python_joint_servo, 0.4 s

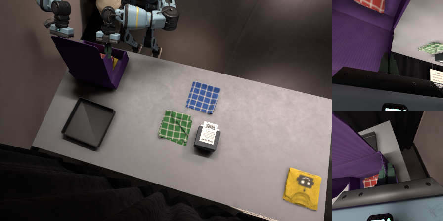R joints 148 30 -94 94 -111 78 72, 662 -137 1055, 71 -3 -70, -7 -100 -4, 3. L joints 138 29 -80 99 62 -90 73, 637 122 1054, 71 3 -71, -9 100 -4, 2. Torso joints 303. Base. Camera 1167 643 2142, -28 -12 -95, -28 96 -4
right.servo_j([2.579, 0.527, -1.647, 1.647, -1.929, 1.366, 1.253])
right.gripper.move(0.003)
left.servo_j([2.406, 0.509, -1.392, 1.727, 1.083, -1.579, 1.269])
left.gripper.move(0.002)
torso.move(0.303)
base.move(0.000, 0.000, 0.000)

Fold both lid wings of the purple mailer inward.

right.servo_j([2.592, 0.550, -1.688, 1.761, -2.038, 1.367, 1.462])
right.gripper.move(0.000)
left.servo_j([2.400, 0.523, -1.422, 1.840, 0.985, -1.616, 1.460])
left.gripper.move(0.001)
torso.move(0.301)
